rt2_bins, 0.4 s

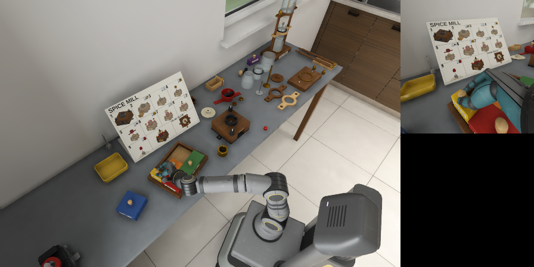R 593 98 933, 73 31 -62, 40 -92 1, 5, tips 13 27 105, 13 53 106, 6 37 55. Base. Camera 183 461 1856, 29 -54 -79, -89 -46 -1

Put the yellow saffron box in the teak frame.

0 128 129 118 128 128 126 255 128 128 128 128 128 128 128 128 128 128 128 128
